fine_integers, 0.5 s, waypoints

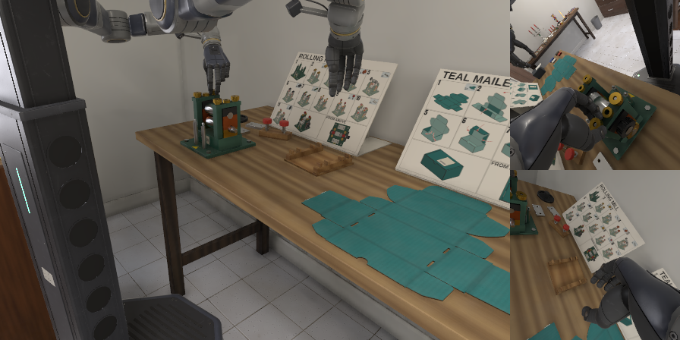R 374 -373 247, 0 0 -100, 94 35 0, 44, tips 15 17 124, 22 76 126, 4 76 126, -13 76 121, -27 78 109. L 468 94 171, -1 0 -100, 59 81 0, 15, tips 20 -34 123, 24 -60 125, 6 -67 126, -10 -43 56, -22 -42 51. Base. Camera -405 -717 411, 74 54 -41, 59 -81 0
37429,-37343,24737,17902,25786,-5,4361,1502,1748,12418,2152,7604,12568,413,7613,12573,-1267,7629,12121,-2735,7828,10897,46796,9359,17146,-9719,-29797,30,1464,2030,-3383,12332,2421,-5997,12465,600,-6696,12594,-972,-4311,5568,-2181,-4211,5104,0,0,0

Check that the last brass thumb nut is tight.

37530,-37378,24678,17908,25794,-3,4356,1519,1730,12417,2148,7665,12564,417,7618,12569,-1264,7634,12117,-2741,7843,10896,47100,8853,17111,-3426,-31246,-47,3295,1479,-2222,12374,2367,-7097,12469,603,-7107,12539,-970,-4045,6041,-2134,-4048,5515,13,0,0
